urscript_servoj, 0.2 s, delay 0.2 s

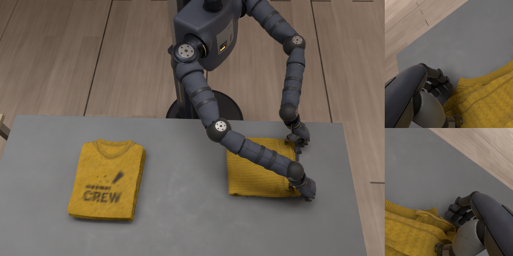R joints 77 33 -87 45 92 -54 -14, 707 -308 828, -17 -8 -98, 90 39 -19, 48, tips 15 15 124, 21 78 125, 4 78 126, -13 78 122, -28 81 109. L joints 80 -12 -98 54 59 -80 107, 591 -131 828, -11 -19 -98, -83 -53 20, 48, tips 15 -15 124, 21 -78 125, 4 -79 125, -13 -79 122, -27 -81 109. Torso joints 657. Base. Camera 646 -891 2179, -31 37 -88, 81 59 -4
servoj([1.3525, 0.5838, -1.5229, 0.7856, 1.6025, -0.9436, -0.2485]) # right
rq_move(127) # right
set_thumb([0.015, 0.015, 0.124]) # right
set_index([0.021, 0.078, 0.125]) # right
set_middle([0.004, 0.078, 0.126]) # right
set_ring([-0.013, 0.078, 0.122]) # right
set_little([-0.028, 0.081, 0.109]) # right
servoj([1.3908, -0.2103, -1.7166, 0.9471, 1.0227, -1.3954, 1.8749]) # left
rq_move(127) # left
set_thumb([0.015, -0.015, 0.124]) # left
set_index([0.021, -0.078, 0.125]) # left
set_middle([0.004, -0.079, 0.125]) # left
set_ring([-0.013, -0.079, 0.122]) # left
set_little([-0.027, -0.081, 0.109]) # left
set_torso([0.657])
set_base([0.000, 0.000, 0.0000])

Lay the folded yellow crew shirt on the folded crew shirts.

servoj([1.3343, 0.5733, -1.5198, 0.7622, 1.6069, -0.9277, -0.2663]) # right
rq_move(126) # right
set_index([0.021, 0.079, 0.125]) # right
set_middle([0.004, 0.078, 0.125]) # right
set_ring([-0.013, 0.079, 0.122]) # right
servoj([1.3551, -0.2170, -1.6915, 0.9260, 0.9767, -1.3949, 1.8638]) # left
rq_move(126) # left
set_base([0.000, 0.000, 0.0002])
